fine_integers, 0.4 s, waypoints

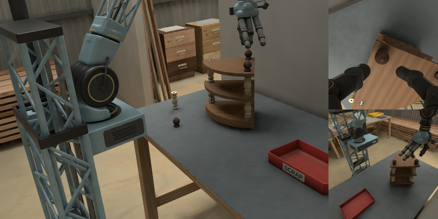R 791 28 339, 1 -3 -100, -49 -87 2, 44, tips 0 -35 176, 30 125 157, 0 33 178, -30 122 159. Base. Camera -301 -1013 684, 48 78 -39, 82 -56 -10
79095,2800,33926,30164,-7881,317,4397,0,-3474,17619,3034,12488,15661,0,3253,17836,-3034,12218,15929,0,0,0

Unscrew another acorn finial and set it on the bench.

80111,2296,33551,29897,-9568,41,4415,0,-3497,17617,3034,12426,15638,0,3213,17845,-3034,12497,15658,4,0,1
